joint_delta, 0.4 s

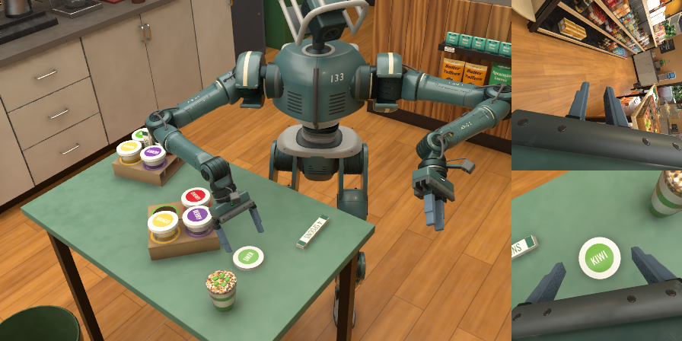R joints 68 53 -75 105 -104 60 0, 514 -169 75, 33 38 -87, 76 -65 0, 103. L joints 96 69 -97 116 31 -49 -60, 588 307 238, 91 -1 -41, 31 -66 69, 24. Torso joints 393. Base. Camera 1524 92 1048, -80 -17 -58, -16 98 -6

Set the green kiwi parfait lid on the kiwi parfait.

R489488495485488488497500 L500500500499500500500500 B500500500
